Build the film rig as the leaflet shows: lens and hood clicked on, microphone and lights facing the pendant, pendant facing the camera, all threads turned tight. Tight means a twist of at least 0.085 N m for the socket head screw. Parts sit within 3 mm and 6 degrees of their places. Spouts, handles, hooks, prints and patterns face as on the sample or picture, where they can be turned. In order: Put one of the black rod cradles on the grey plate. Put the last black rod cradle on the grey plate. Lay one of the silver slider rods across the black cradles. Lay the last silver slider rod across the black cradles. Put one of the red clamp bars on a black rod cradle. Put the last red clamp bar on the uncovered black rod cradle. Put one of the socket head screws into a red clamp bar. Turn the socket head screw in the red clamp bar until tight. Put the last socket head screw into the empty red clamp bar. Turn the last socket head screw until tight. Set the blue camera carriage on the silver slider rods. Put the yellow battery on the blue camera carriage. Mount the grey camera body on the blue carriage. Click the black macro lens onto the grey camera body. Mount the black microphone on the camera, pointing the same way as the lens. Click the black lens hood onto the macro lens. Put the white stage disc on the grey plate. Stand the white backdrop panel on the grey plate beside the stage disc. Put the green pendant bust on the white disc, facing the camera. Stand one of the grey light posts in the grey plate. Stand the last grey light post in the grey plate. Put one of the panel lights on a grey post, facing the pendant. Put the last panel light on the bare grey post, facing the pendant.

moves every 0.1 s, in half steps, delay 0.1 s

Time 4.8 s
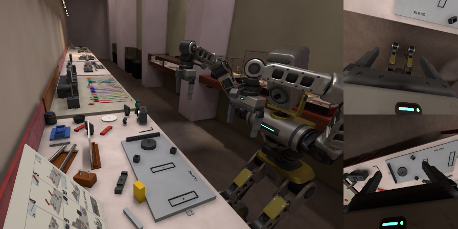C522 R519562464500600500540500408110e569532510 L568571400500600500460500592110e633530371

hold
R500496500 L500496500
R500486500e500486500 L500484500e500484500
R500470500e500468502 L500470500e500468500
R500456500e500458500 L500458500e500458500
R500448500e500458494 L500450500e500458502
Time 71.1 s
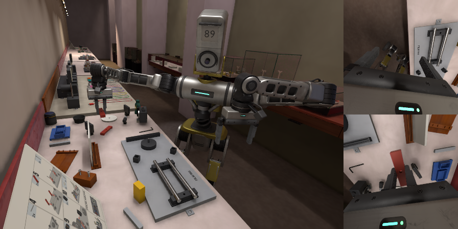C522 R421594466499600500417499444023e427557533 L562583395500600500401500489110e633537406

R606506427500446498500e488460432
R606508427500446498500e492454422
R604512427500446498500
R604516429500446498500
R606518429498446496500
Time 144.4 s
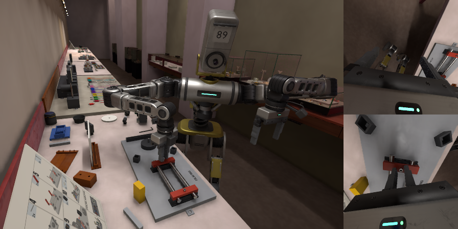C522 R499618412500600500567500574020e438565450 L594583402500600500409500459110e658536434

R500500500500538500500
R500500500500572500500
R500500500500602500500
R500500498500618500500
R500500498500620500500
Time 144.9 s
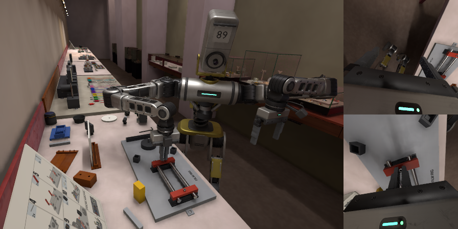C522 R499618412500600500599500512008e438566450 L594583402500600500409500459110e658536434

R500500498500620500500
R500500498498622500500e498498502
R498500498498622500500
R498500498500620500500
R498500500500620500500
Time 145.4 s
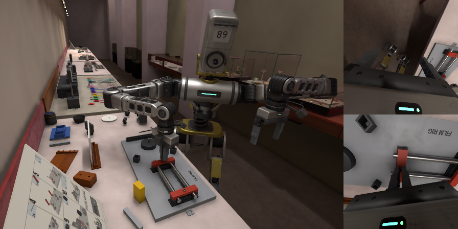C522 R499618412500600500554500416008e438567450 L594583402500600500409500459110e658536434

R498500500500622500500
R498500500500622502500e498494500
R498500500500620502500
R498500500500620500500
R498500500500622500500
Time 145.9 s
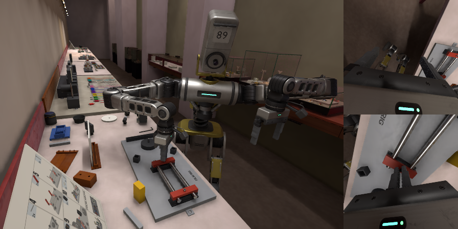C522 R499618412500600500448500415008e438567450 L594584402500600500409500459110e658536435

R498500500500622500500
R498500502500620500500
R498500502502620500500
R498500502502620500500e500498500
R500500502500622500500
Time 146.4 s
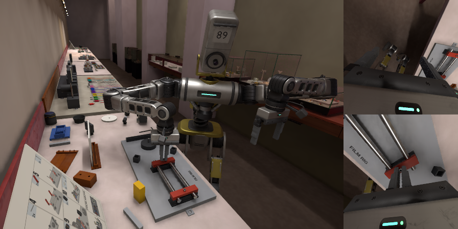C522 R499618412500600500400500510008e438568450 L594583402500600500409500459110e658536434

R500500502500622500500
R500500502502620500500
R500500502502620500500
R500500502500620500500
R500500502500618500500e500498500
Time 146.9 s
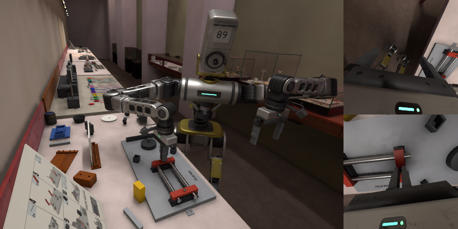C522 R499618412500600500466500594008e438569450 L594584402500600500409500459110e658536434

R500500500500602500500
R500500500500580500500
R500500500500546500500
hold
R500500500500502500500
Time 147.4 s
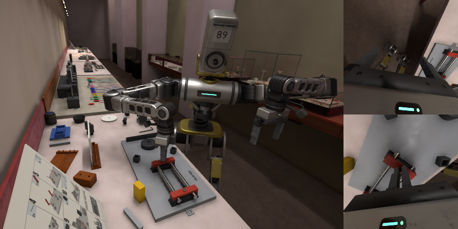C522 R499618412500600500524500597008e438569450 L594583402500600500409500459110e658536434

hold
R500500500500498500511
R500500500500484500500
R500500500500464500500
R500500500500430500500
R500500500500398500500
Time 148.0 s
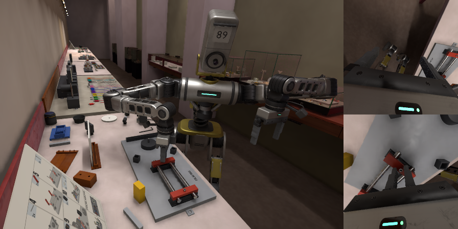C522 R499618412500600500505500600019e438569450 L594583402500600500409500459110e658536434

R500500500500382500500
R500500500500380500500e502490498
R500500500500380500500
R500500500500380500500
R500500500500378500500
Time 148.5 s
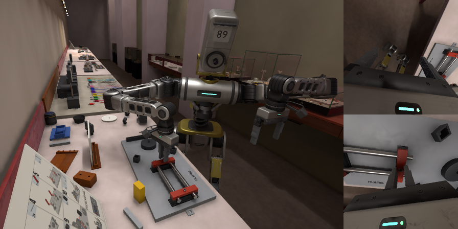C522 R499618412500600500414500552019e438568450 L594583402500600500409500459110e658536434

R500500500500378500500
R500500500500380500500
R500500500500380500500
R500500500500380500500e498490500
R500500500500378500500
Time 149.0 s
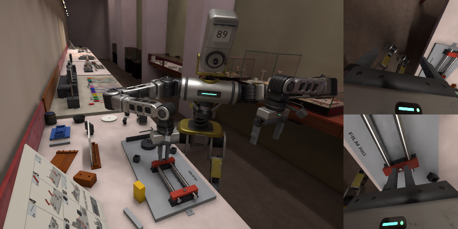C522 R499618412500600500416500445019e438567450 L594584402500600500409500459110e658536434

R500498500500378500500
R500500500500380500500
R500500500500380500500
R500500500500380500500
R500500500502380500500
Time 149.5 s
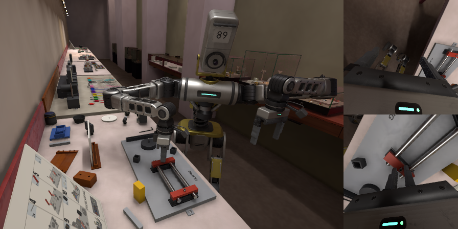C522 R499618412500600500513500401019e438567450 L594583402500600500409500459110e658536435

R500500500502378500500e498490500
R500500500500378500500
R500500500500380500500
R500500500500380500500
R500500500500380500500
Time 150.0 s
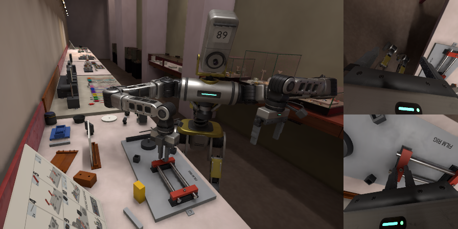C522 R499618412500600500595500468019e438566450 L594583402500600500409500459110e658536434

R500500500500380500500
R500500500500382500500
R500500500500398500500
R500500500500422500500
R500500500500470500500e502492498
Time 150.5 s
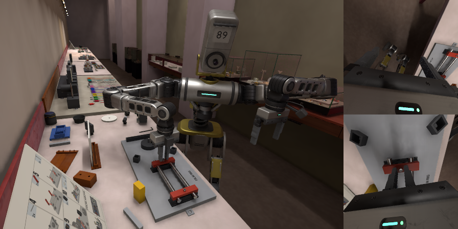C522 R499618412500600500577500564019e438566450 L594583402500600500409500459110e658536434

R500500500500518500482
R500500500500568500500
R500500500500604500500
R500500500500618500500
R500500500500620500500
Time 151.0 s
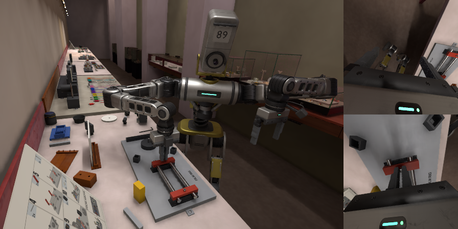C522 R499618412500600500597500523008e438566450 L594584402500600500409500459110e658536434

R500500500500620500500
R500500500500620500500e500500500
R500500500500622500500
R498500500500622500500
R498500500500620500500
